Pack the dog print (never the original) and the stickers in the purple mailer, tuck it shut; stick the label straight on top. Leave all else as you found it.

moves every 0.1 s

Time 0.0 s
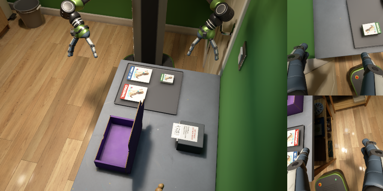C554 R417732486499581441403515521126t500425646i512574647m488574647e454673589 L577732486492583445409517538126t500575645i512426647m488426647e569673591

R500499501t500501500i500499500m500499500 L500499501
R513489503496498502500t500509500i500491500m500491500 L499490503496496502500
R532472506489495506500t500512500i500488500m500488500 L497475506490489506500
R549457509485492508500t500511500i500489500m500489500 L495461510485484509500
R557449510483492508500t500510499i500490499m500490499 L494451513483482511500
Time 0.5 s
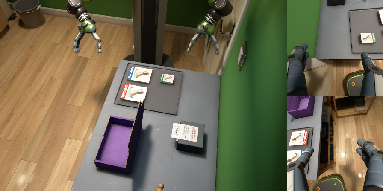C554 R426725487498575434402511516108t500436646i512562647m488562647e460673597 L576725487494577437405515527126t500575645i512426647m488426647e566673599

R559446510485493507500t500511500i500489500m500489500 L493447513484483510500
R559447509488494506500t500511500i500489500m500489500 L493446512486486508500
R559447508490495505500t500512500i500488500m500488500 L492446510488488507500
R558448507491495504500t500511500i500489500m500489500 L492446510489489506500
R558448508491495504500t500511500i500489500m500489500 L492446510489490506500
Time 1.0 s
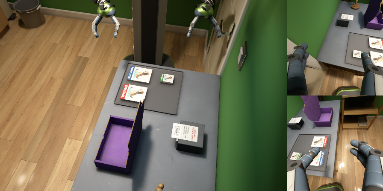C554 R451702491498562422400504506075t500453646i512545647m488545647e465670616 L573702492501563422400506504126t500575645i512426647m488426647e560672615

R558448508491495504500t500511500i500488500m500488500 L492446511490490506500
R546458508492496503500t500503500i500498500m500498500 L493457509492492505500
R527475505t500508499i500494499m500494499 L496475506
Rt500504500i500496500m500496500
R502498500t500505500i500495500m500495500 L500498500
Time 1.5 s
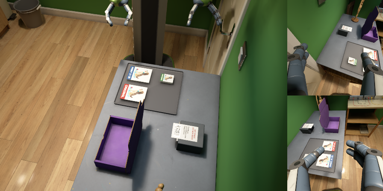C554 R468686493499555416400500501052t500465645i512534647m488534647e459667625 L571686495505555417400500493126t500575645i512426647m488426647e558670622

Rt500508499i500494500m500494500
Rt500501500i500499500m500499500
R500500501i500499500m500499500 B500498502
B499492507
Rt500499500 B497484514
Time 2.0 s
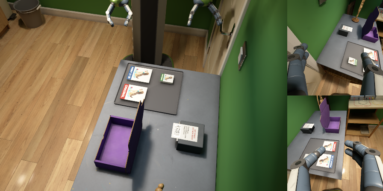C554 R469686492500555416400499500047t500467645i512532647m488532647e458667625 L571687495506555417400500492126t500575645i512426647m488426647e556670623

B496475521
B495467528
B494459534
B494453540
B494447545
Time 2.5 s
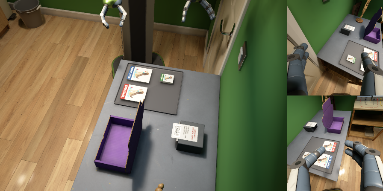C554 R462686489510554417401500487047t500467645i512532647m488532647e438667620 L564686505516555418402500480126t500575645i512426647m488426647e536670629

B493443549
B492439553
B492436556
B492433557
B492432558
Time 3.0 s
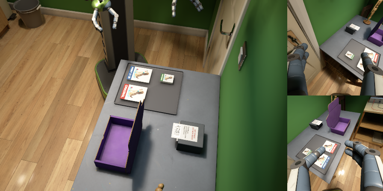C554 R455686483527554421405500468047t500467645i512532647m488532647e405667606 L551686518533555423408500461126t500575645i512426647m488426647e500670634

B492432558
B492433558
B493435556
B493438553
B493442549
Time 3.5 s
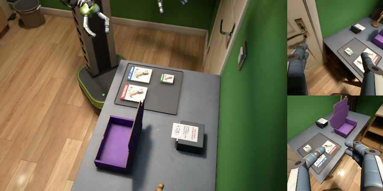C554 R447686474543554428414500449047t500467645i512532647m488532647e374667584 L534686528548555431418500443126t500575645i512426647m488426647e460670631

B493448545
B494454540
B494460534
B495467528
B496475522
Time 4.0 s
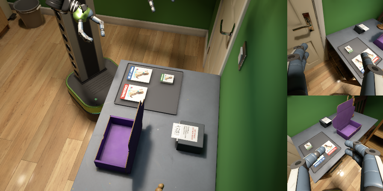C554 R444686468551554434421500439047t500467645i512532647m488532647e356667566 L524686533556555438426500433126t500575645i512426647m488426647e435670625

B498483515
B499491508
B500496503
B501496502
B501490504
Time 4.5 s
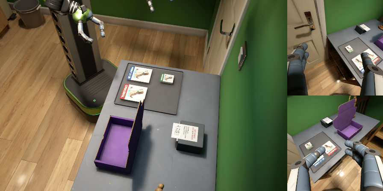C554 R445686466553554435423500436047t500467645i512532647m488532647e352667561 L522686534558555440428500431126t500575645i512426647m488426647e429670623

B502484506
B503478509
B505473511
B505468514
B506464515
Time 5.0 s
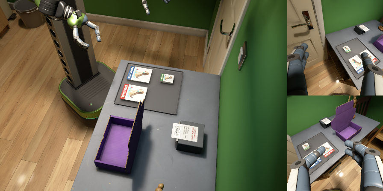C554 R441686457556554438426500433047t500467645i512532647m488532647e346667550 L515686527560555442431500428126t500575645i512426647m488426647e420670614

B507459517
B508455519
B508451522
B509448523
B509444524
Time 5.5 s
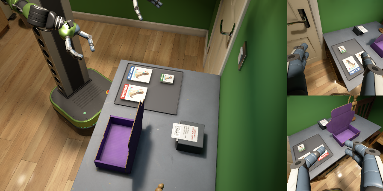C554 R436686440561554442431500428047t500467645i512532647m488532647e334667526 L505686516565555447436500423126t500575645i512426647m488426647e404670595

B510441525
B511438526
B512435528
B512433529
B512432529
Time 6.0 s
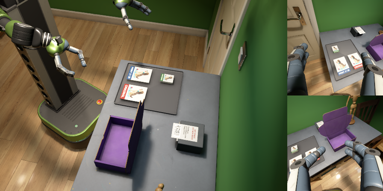C554 R430686416566554449439500421047t500467645i512532647m488532647e321667492 L491686498570555454445500417126t500575645i512426647m488426647e383670568

B512431529
B512430530
B513429531
B513430531
B513430530
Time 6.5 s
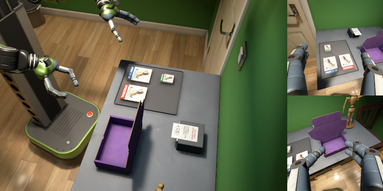C554 R428686389572554456448500415047t500467645i512532647m488532647e311667452 L479686478574555462454500411126t500575645i512426647m488426647e364670535

B512431529
B512432529
B512434529
B511435528
B510437526
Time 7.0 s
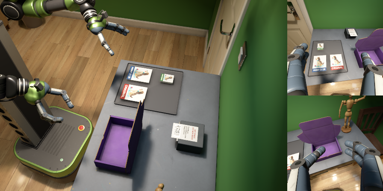C554 R428686365576554464457500410047t500467645i512532647m488532647e305667414 L470686459578555469463500407126t500575645i512426647m488426647e349670502

B510441525
B510444524
B509447523
B508451521
B508455519
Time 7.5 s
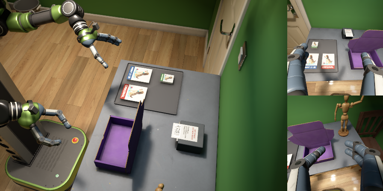C554 R430686342579555471465500406047t500467645i512532647m488532647e303667382 L464686440580555477472500404126t500575645i512426647m488426647e339670473

B507459518
B506464516
B505469514
B504473511
B503478509
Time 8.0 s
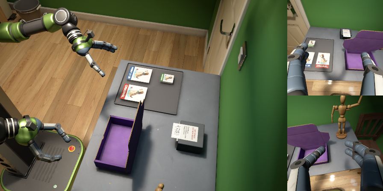C554 R433686330580555475470500405047t500467645i512532647m488532647e303667361 L461686429581555481477500403126t500575645i512426647m488426647e335670455

B503484507
B502490505
B501495502
hold
hold
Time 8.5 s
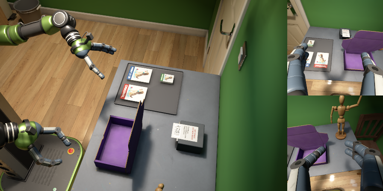C554 R433686328580555476471500404047t500467645i512532647m488532647e304667356 L460686427582555482478500402126t500575645i512426647m488426647e334670450

hold
hold
hold
hold
R499502500 L499501500
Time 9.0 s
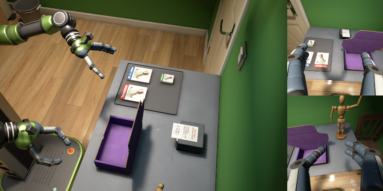C554 R433686328580555476471500404047t500467645i512532647m488532647e304667356 L460686427582555482478500402126t500575645i512426647m488426647e334670450

R499506500e500507500 L499506500e500507500
R499514501e500515500 L499514501e500515500
R500521500e500523500 L499522500e500523500
R500528500e500526500 L500528500e500525500
R500531500e500526500 L500531500e500526500
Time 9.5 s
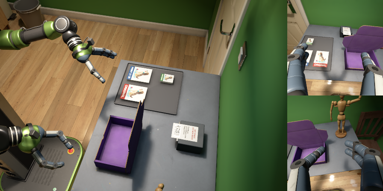C554 R433695328580555476471500404047t500467645i512532647m488532647e304673356 L460695427582555482478500402126t500575645i512426647m488426647e333676450

R499531500e499526500 L500531500e499526500
R499528500e499526500 L499528500e499526500
R499526500e500526500 L499526500e500526500
R499525500e500526500 L499525500e500526500
R499524500e500526500 L499525500e500526500
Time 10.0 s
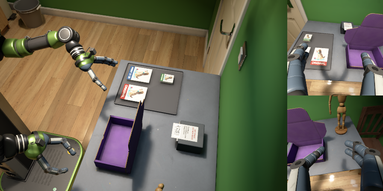C554 R433707328580555476471500404047t500467645i512532647m488532647e304685356 L460707427582555482478500402126t500575645i512426647m488426647e333687450

R500524500e500526500 L499524500e500526500
R500525500e500526500 L499525500e500526500
R500524500e500526500 L500524500e500526500
R499525500e500526500 L500525501e500526500
R499524500e500526500 L500524501e501526500
